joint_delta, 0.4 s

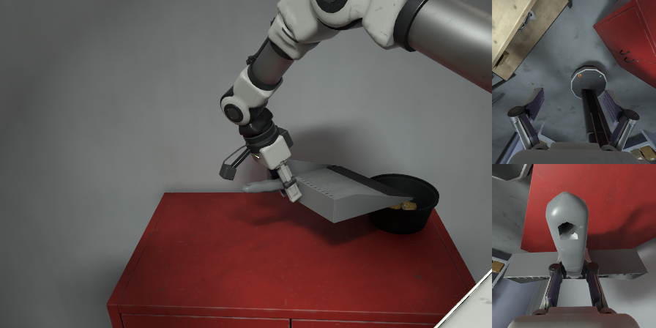R joints 116 3 71 -26 -57 -66, 632 -348 184, -17 -34 -93, 98 -19 -10, 20. L joints 146 0 98 0 -47 0, 564 248 332, 0 0 -100, 0 -100 0, 96. Torso joints 837. Camera 91 180 627, 71 -55 -45, -64 -77 -6

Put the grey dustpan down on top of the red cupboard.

R386419400439545581480 L501501501501500499500
